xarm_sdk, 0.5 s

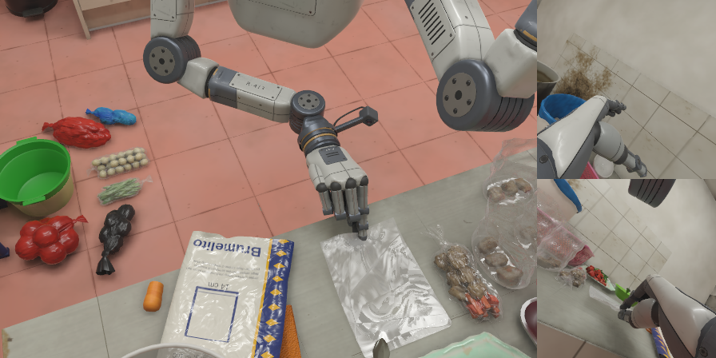R 351 245 815, 59 48 -64, 50 41 77, 0, tips 15 40 125, 18 52 126, 7 45 63, -10 43 56, -22 41 51. L 378 547 1317, 94 30 -17, 25 -93 -27, 96, tips 15 12 123, 21 -106 124, 4 -106 125, -13 -107 122, -28 -104 102. Camera 757 275 1459, -55 -24 -80, -40 92 0
right.set_servo_cartesian([351.3, 245.1, 814.7, 130.0, 0.2, 129.3])
right.set_gripper_position(0)
right.move_thumb(14.7, 39.6, 125.4)
right.move_index(17.7, 52.1, 125.9)
right.move_middle(6.7, 44.9, 62.8)
right.move_ring(-9.9, 42.8, 55.7)
right.move_little(-21.7, 41.4, 50.9)
left.set_servo_cartesian([377.9, 547.4, 1316.9, -122.4, -71.6, -41.3])
left.set_gripper_position(850)
left.move_thumb(15.0, 12.0, 123.1)
left.move_index(21.1, -105.6, 124.2)
left.move_middle(4.0, -106.2, 125.3)
left.move_ring(-12.6, -106.9, 121.5)
left.move_little(-28.2, -104.4, 102.2)

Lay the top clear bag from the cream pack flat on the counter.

right.set_servo_cartesian([343.7, 238.9, 811.0, 130.6, 0.2, 129.0])
right.move_thumb(16.4, 55.5, 120.4)
right.move_index(19.1, 37.3, 120.0)
right.move_middle(6.7, 44.1, 63.3)
right.move_ring(-10.0, 42.6, 55.8)
right.move_little(-20.9, 40.5, 51.6)
left.set_servo_cartesian([378.1, 547.5, 1316.8, -122.5, -71.5, -41.3])
